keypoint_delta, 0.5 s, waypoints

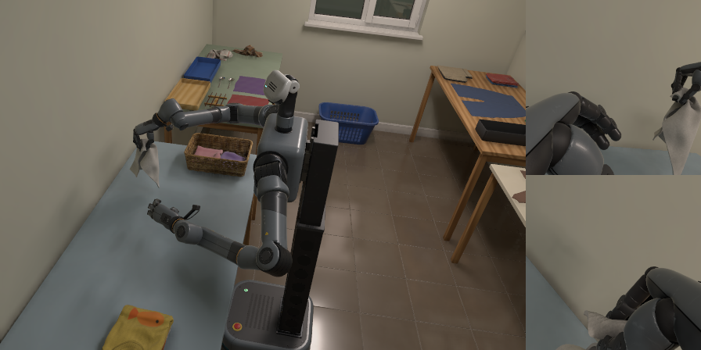R -436 1000 1579, -14 99 -2, -97 -14 -18, 2, tips 18 32 123, 24 50 125, 6 49 125, -13 48 121. L -286 1083 1295, -11 45 88, 95 32 -5, 44, tips 17 -17 124, 26 -76 125, 6 -77 124, -15 -77 121. Base. Camera 2098, 5 57 82, 100 -9 0

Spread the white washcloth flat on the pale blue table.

R525448453494500497504501495t503531487i498481491m500489494r500500500 L518505514455474514462494481t500500500i500500500r500501500 B500500500
